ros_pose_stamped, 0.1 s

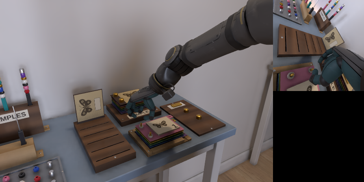R 497 -35 67, 0 0 -100, 82 58 0, 12, tips 14 22 91, 15 57 92, 5 37 62. Base. Camera 48 268 399, 77 -50 -40, -55 -84 -2
pose: {position: {x: 0.4975, y: -0.0353, z: 0.0671}, orientation: {x: 0.460, y: 0.888, z: 0.000, w: 0.001}}
gripper: {position: 0.0121}
thumb: {thumb_x: 0.0143, thumb_y: 0.0221, thumb_z: 0.0908}
index: {index_x: 0.0147, index_y: 0.0570, index_z: 0.0915}
middle: {middle_x: 0.0055, middle_y: 0.0367, middle_z: 0.0619}
base: {forward: 0.0000, left: 0.0000, turn_left: 0.000}

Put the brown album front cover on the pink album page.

pose: {position: {x: 0.4974, y: -0.0350, z: 0.0696}, orientation: {x: 0.460, y: 0.888, z: 0.000, w: 0.000}}
gripper: {position: 0.0124}
thumb: {thumb_x: 0.0144, thumb_y: 0.0219, thumb_z: 0.0908}
index: {index_x: 0.0147, index_y: 0.0571, index_z: 0.0915}
middle: {middle_x: 0.0055, middle_y: 0.0367, middle_z: 0.0620}
